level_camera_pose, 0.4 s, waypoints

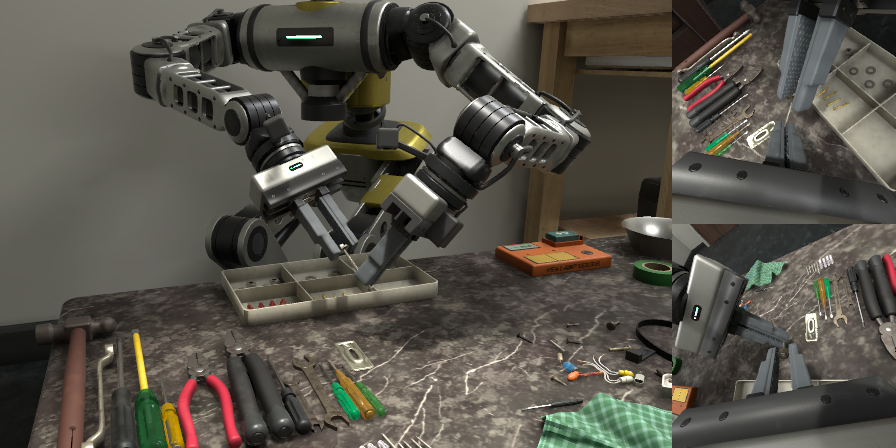R 6 217 680, 55 66 -52, -82 28 -50, 15. L 40 243 653, -62 79 -2, 41 34 85, 2. Camera 739, 0 27 96, 100 0 0
R501554420555566448418528450015 L510561413438579498541534585002

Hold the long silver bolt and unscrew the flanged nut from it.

R501554420554566448438574528030 L510561413438579498541534585000
